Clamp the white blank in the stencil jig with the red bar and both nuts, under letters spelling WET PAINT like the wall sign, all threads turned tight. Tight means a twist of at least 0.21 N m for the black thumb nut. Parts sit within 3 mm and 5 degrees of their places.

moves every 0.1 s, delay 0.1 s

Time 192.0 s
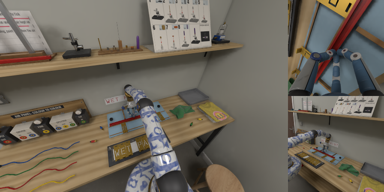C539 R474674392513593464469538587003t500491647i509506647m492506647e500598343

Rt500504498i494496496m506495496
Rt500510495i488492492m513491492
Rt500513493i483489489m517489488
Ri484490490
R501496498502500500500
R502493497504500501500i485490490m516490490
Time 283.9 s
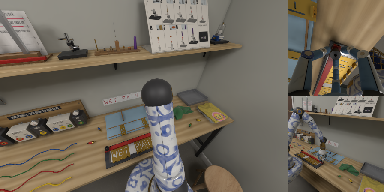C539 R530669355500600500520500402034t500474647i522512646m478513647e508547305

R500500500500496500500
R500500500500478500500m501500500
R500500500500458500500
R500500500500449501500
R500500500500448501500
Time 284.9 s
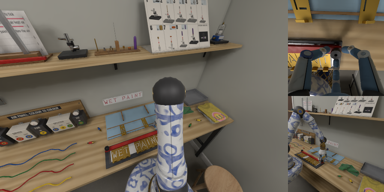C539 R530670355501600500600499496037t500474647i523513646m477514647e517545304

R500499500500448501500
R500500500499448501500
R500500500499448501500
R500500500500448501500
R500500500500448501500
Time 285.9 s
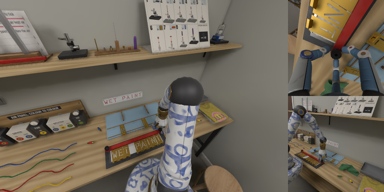C539 R530669355500600500461500592037t500474647i523513646m477514647e529544303

R500500499500448500500e514501499
R500500500499448501500
R500500500499448501500
R499500500500448501500
R500500500500448501500
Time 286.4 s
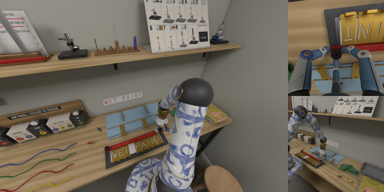C539 R529670355500600500401501517037t500474647i523513646m477514647e536545302

R500500500500447501500
R500500500500447501500
R500500500500448500500
R500500500500448500500t500503500i498499500m502498500
R500500500500448501500t500505500i496498500m504497500
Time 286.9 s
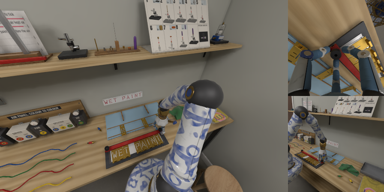C539 R530670355501600500433500426037t500474647i523513646m477514647e543547302

R500500500500452501500t500505500m504497500
R500500500500470501500t500505500i496498500m505497500
R500499500500490500500t500505500i496498500m505497500
Rt500501500i496498500m505497500
R500500500500500500500t500503499i498498499m504498498
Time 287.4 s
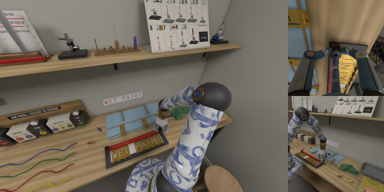C539 R530669355500600500494500400026t500479647i518511647m481510647e548548302

Rt500507496i493496496m508496495
Rt500511495i489493494m512493493
R500500500500504500500t500508497i492495496m509495495
R500499499500522500500t500507497
R500499499500541500500
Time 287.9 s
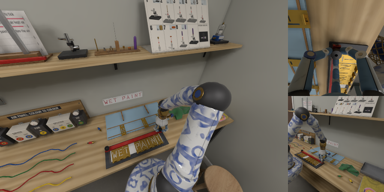C539 R529670355500600500492500400024t500480646i518510646m483510646e548548302

R500500500500550499500i491496496m509495496
R500499500500551499500t500509496i490495495m510494495
R500499500500551499500t500510496i489494495m511494495
R500499500500551499500i488494494m512493494
R500499500500551499500
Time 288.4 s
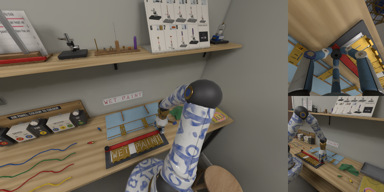C539 R529670355500600500417500444024t500480646i518510646m483510646e541546302

R500499500500551499500
R500499500501551500500
R500499500501551500500
R500499500500551499500
R499499500500551499500
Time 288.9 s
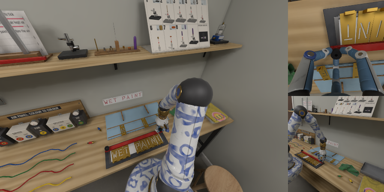C539 R530670355500600500407500537023t500480647i518510646m483510646e534545303

R500499500500551499500
R500499500500551500500
R500499501500551500500
R500499501501551499500
R500499501501551499500
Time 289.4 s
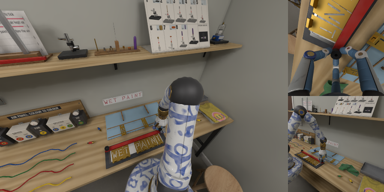C539 R530670355500600500479500598023t500480647i518509646m483509646e528545303

R500499501500551499500
R500499501500551499500
R500499501501551499500
R500499501501551499500
R500499501501551500500
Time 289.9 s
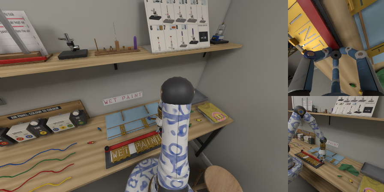C539 R530670355500600500562500579023t500480647i517509646m483509646e522545304

R501499501501551500500e493500500
R501499501500551499500
R500499501500551499500
R501499501500551499500
R501499501500551499500
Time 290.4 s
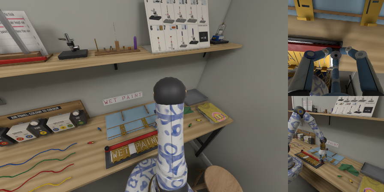C539 R529670355500600500599500483024t500480647i517510646m482509646e516545304

R501499501501551499500
R501499500501551499500
R501499500500548499500t500508497i492495496m509495496
R501499501500530499500t500503499i497498499m503498499
Rt500499500i501500500m499500500
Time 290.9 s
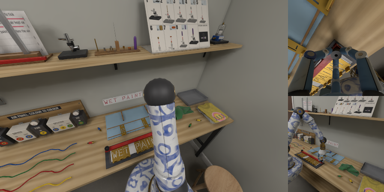C539 R529670355500600500543500409024t500480647i517510646m482509647e509547305

R501499500500501500500t500498500i501500500m499500500
R501499500t500498500i502501500m499500500
Rt500498500m499501500
Rt500495500i504502500m497502499
Rm497503499
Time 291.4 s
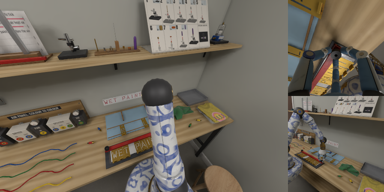C539 R530670355500600500534500406029t500478647i519511646m479511647e508547305

Rm498502499
Rm499501500
R500500500500496500500
R500500500500478500500
R500500500500458500500
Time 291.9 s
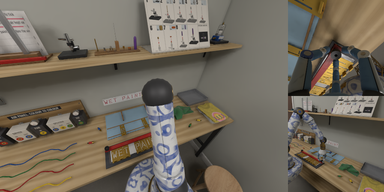C539 R530670355500600500541500409037t500473647i522513646m477513646e509547305

R500500499499449501500
R500500499499448501500
R500500500500448501500
R500499500500448501500
R500499500500447500500
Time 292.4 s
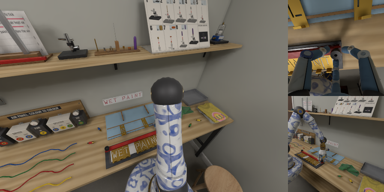C539 R529670355500600500598500482037t500473647i522513646m477513647e515545304

R500500500500447500500
R500500500499448501500
R500500500499448501500
R500500500500448501500
R500500500500448501500
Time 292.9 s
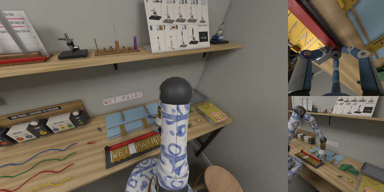C539 R529670355501600500568500573037t500473647i522513646m477513647e521545304

R500500500500448501500
R500500500499448500500e514500499
R500500500499447500500
R500500500500448501500
R500500500500448501500
